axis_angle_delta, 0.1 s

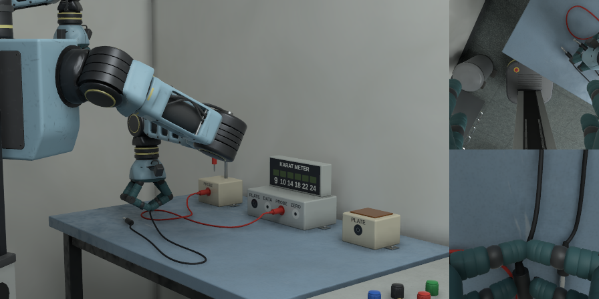R 411 -143 28, -5 -4 -100, -74 67 1, 0, tips 19 -3 109, 19 8 109, -19 11 109, -19 -13 108. L 403 59 349, 0 0 -100, 1 -100 0, 112, tips 19 66 131, 19 -66 131, -19 -66 131, -19 66 131. Base. Camera -1164 -966 435, 92 36 -14, 37 -93 0

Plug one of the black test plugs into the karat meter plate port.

right position: 0.0 -0.2 0.2; rotation: -0.25 -0.03 -0.97 1.0; thumb: 0.0 0.4 -0.3; index: 0.0 -0.7 -0.5; middle: 0.0 -0.7 -0.4; ring: 0.0 0.7 -0.4
left position: 0.0 0.0 0.0
base: 0.0 0.0 0.0
